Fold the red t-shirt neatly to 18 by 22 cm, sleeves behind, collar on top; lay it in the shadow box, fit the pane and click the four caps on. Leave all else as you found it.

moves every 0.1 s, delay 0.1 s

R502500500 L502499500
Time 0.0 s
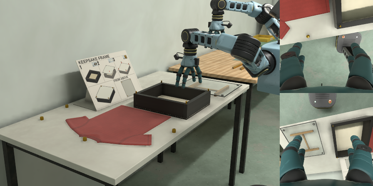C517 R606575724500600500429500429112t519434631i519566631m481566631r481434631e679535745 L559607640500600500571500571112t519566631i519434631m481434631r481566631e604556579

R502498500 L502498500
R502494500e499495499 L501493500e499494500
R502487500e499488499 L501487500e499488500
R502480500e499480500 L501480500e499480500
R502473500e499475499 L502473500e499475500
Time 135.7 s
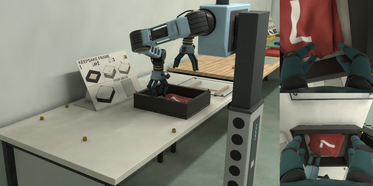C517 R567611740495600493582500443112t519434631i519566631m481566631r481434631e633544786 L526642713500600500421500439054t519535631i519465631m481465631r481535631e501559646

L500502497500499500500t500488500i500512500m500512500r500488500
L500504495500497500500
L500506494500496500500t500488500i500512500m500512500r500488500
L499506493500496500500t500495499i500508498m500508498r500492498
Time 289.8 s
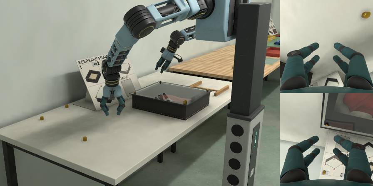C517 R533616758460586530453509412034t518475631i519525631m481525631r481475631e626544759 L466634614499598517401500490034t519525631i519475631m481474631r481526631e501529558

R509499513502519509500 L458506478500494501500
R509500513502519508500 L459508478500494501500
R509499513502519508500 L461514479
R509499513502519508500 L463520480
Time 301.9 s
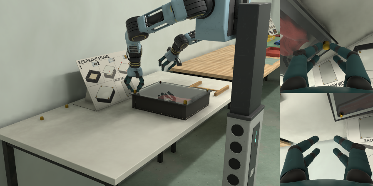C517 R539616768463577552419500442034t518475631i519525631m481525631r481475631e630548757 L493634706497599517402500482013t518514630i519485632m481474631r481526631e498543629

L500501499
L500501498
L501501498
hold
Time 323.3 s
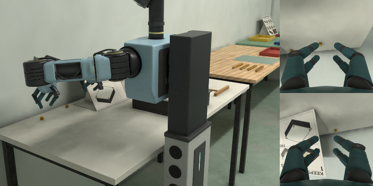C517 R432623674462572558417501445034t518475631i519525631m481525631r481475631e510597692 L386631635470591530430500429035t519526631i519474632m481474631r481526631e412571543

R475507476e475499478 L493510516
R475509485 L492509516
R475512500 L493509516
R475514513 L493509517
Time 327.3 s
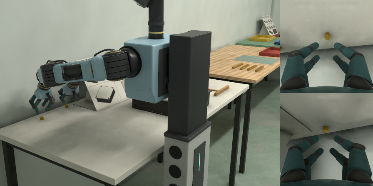C517 R399645700461571559417500445034t518474631i519525631m481513632r481488632e496595679 L374646659470590530430500429035t519526631i519474632m481474631r481526631e418580572

hold
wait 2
R501500500 L501500500
R500502502501500501500 L501502500
R500503503 L500504500
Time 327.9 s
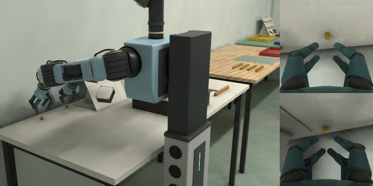C517 R399645700461571559417500445034t518474631i519525631m481510631r481490631e496595679 L374646659470590530430500429035t519526631i519474632m481474631r481526631e418580572

R500504504 L500505499499501500500
R500505504 L500505499
R499505504 L500505499
R499505504 L500505499500500500500
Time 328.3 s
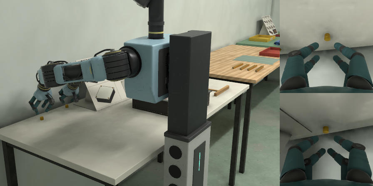C517 R398647702461570559417500445034t518474631i519525631m481510631r481490631e495595678 L374648659470591529429500429035t519526631i519474632m481474631r481526631e419581573

R499505504 L500505499
R499505504 L500505500
R499505504 L500506500
R500505504 L500506500
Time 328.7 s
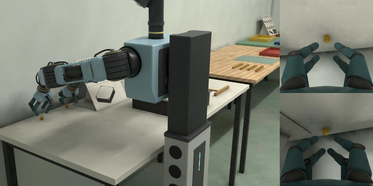C517 R398649703461570559417500445034t518474631i519525631m481510631r481490631e495595676 L373650659470591530430500429035t519526631i519474632m481474631r481526631e419582574

R500505504 L501506499
R500505504 L501506499
R500506503 L501506499
R500506503 L500506499
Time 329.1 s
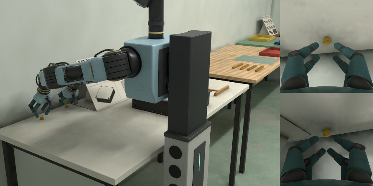C517 R397651705461570559417500445034t518474631i519525631m481510631r481490631e494595675 L373652659470591530429500429035t519526631i519474632m481474631r481526631e420583574

R500506502 L500506499e503500506
R501506501 L501506499
R501505500 L501504500
R502504500 L502504499
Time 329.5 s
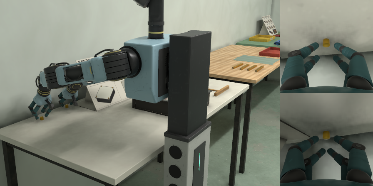C517 R397653705461570559417500445034t518474631i519525631m481510631r481490631e493596673 L373654659470591530430500429035t519526631i519474632m481474631r481526631e420583575

L502503499
R502501499 L502502499
hold
R501500499
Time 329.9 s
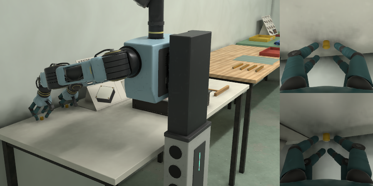C517 R397654705461570559417500445034t518474631i519525631m481510631r481490631e493596673 L373655659470591529430500429035t519526631i519474632m481474631r481526631e421584575

hold
hold
hold
Rt500502500i500499500
Rt500512500i500489500
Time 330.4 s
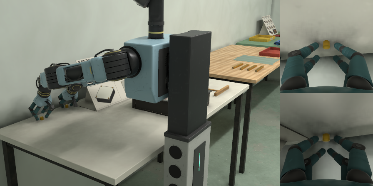C517 R396654705461570559417500445034t518475631i519525631m481510631r481490631e493596673 L373655659470591530430500429035t519526631i519474632m481474631r481526631e421584576

hold
Rt500508500i500491500
hold
Rt500502500i500496500
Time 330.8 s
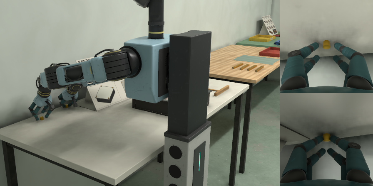C517 R396654705461570559417500445015t518485631i519516632m481510631r481490631e493596672 L373655659470591530430500429035t519526631i519474632m481474631r481526631e421584576

Rt500503500i500494499
Rt500504499i500492498
Rt501505499i500491497
Rt501506498i500490496
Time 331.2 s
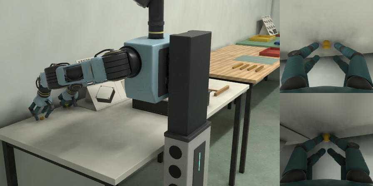C517 R396654705461570559417500445013t519485632i519515632m481510631r481490631e493596673 L373655659470591530430500429035t519526631i519474632m481474631r481526631e421584576

Ri500490495
hold
hold
Lt500488500i500512500
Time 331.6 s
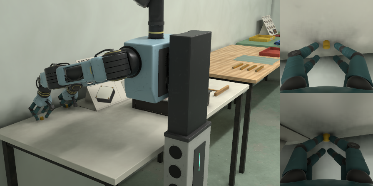C517 R396654705461570559417500445012t519486632i519514631m481510631r481490631e493596673 L373655659470591530430500429035t519526631i519474632m481474631r481526631e421584576

hold
hold
Li500504499
Lt499497500i500504499
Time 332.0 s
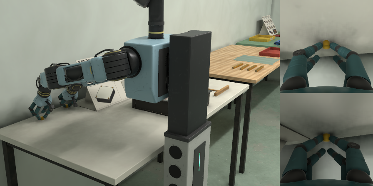C517 R396654705461570559417500445012t519486632i519514631m481510631r481490631e493596673 L373655659470591530430500429015t519515632i519484632m481474631r481526631e421584576

Lt499496499i500506498
Lt499495498i500507497
Li500509496
Lt500495497i500510496
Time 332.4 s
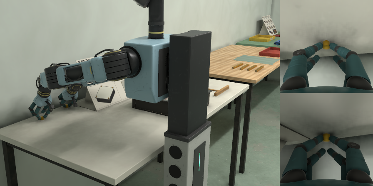C517 R396654705461570559417500445012t519486632i519514631m481510631r481490631e493596673 L373655659470591530430500429013t518514631i519485631m481474631r481526631e421584576

Lt501494497i500511495
hold
hold
hold
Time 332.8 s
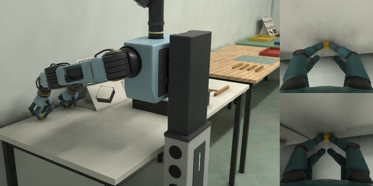C517 R396654705461570559417500445012t519486632i519514631m481510631r481490631e493596673 L373655659470591530430500429013t519514631i519485631m481474631r481526631e421584576

R502498500 L501498499
R502496499 L501496499
R503493499 L502493499
R505487494 L504485495
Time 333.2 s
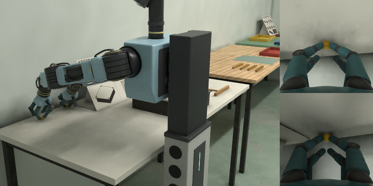C517 R396653705461570559417500445012t520486632i519514631m481510631r481490631e493596673 L373654659470591530430500429013t519514631i519485631m481474631r481526631e420583575

R507480488 L507477489
R509476483e505496514 L510472484
R509475480 L513471481500501500500
R510477477500500499500 L515474478500502500500
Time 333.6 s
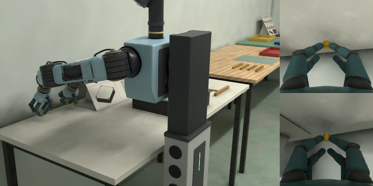C517 R398647701460570559417500445012t520486632i519514631m481510631r481490631e495595678 L375647655470591530429500429013t519514631i519485631m481474631r481526631e416579568

R511481475 L517478475500504500500
R511483473 L518480474500504500500
R512484472 L518481473500505500500
R512484472 L518481473500505499500
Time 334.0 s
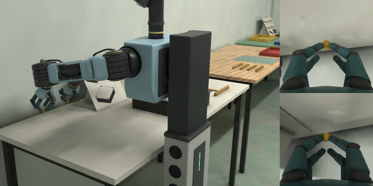C517 R401641693461571559417500445012t520486632i519514631m481510631r481490631e497595680 L380640648470590531427500432013t519514631i519485631m481474631r481526631e413576557

R514484473 L519481473499505499500
R516484475 L519481472499505499500
R519484477500501500500 L519481473499505500500e498488470
R521484479 L519481473500505500500
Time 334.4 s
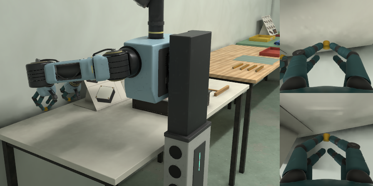C517 R406637685461570559417500445012t520486632i519514631m481510631r481490631e498595682 L386634639472590533423500436013t519514631i519485631m481474631r481526631e412573546

R522484479 L519481473500505500500
R523485479e505499506 L519481473500505499500
R523485479 L519482473499505499500
R522484479 L522484475499506499500
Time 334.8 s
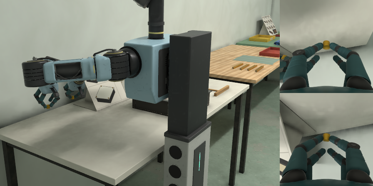C517 R413632678461570559417500445012t520486632i519514631m481510631r481490631e500596684 L391629631474590534420500440013t519514631i519485630m481474631r481526631e412570536

R522484480 L526486477499507500500
R522484480 L529487479499508500500
R523484480 L530488480499508500500
R525485482500498500500 L530489480500508499500
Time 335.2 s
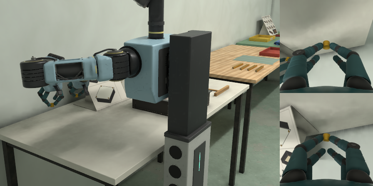C517 R419627671461570559417500445012t520486632i519514631m481510631r481490631e501596685 L399624624477590536415499447013t519514631i519485630m481474631r481526631e414568528

R526485485500496500500 L530489481500508499500
R529486489500494500500 L531489481500508499500
R530486492500492499500 L531489481499509500500
R532486494500491499500 L531489481499509500500
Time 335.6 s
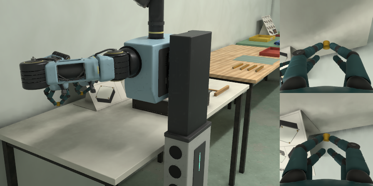C517 R427622667457570557420500440012t520486632i519514631m481510631r481490631e505596688 L409621618480590538411500454013t519514631i519485630m481474631r481526631e416567521

R532486495500490499500 L530489481499509500500
R532487495500490500500 L531489481500508500500
R530488495500490500500 L530490482500508499500
R523491496 L522493486
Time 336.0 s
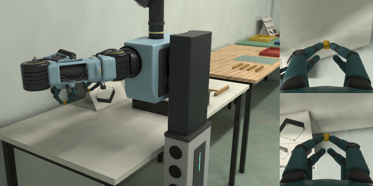C517 R437618665451570552427500431012t520486632i519514631m481510631r481490631e512596694 L418618612483590540407500462013t519514631i519485630m481474631r481526631e419567514

L513496492
hold
hold
hold
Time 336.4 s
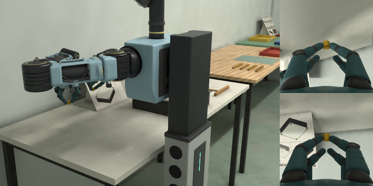C517 R440617665450570550429500429012t520486632i519514631m481510631r481490631e514596695 L421617610485591540406500465013t519514631i519485630m481474631r481526631e421566512

hold
hold
B498496500
B496490500
B493482500
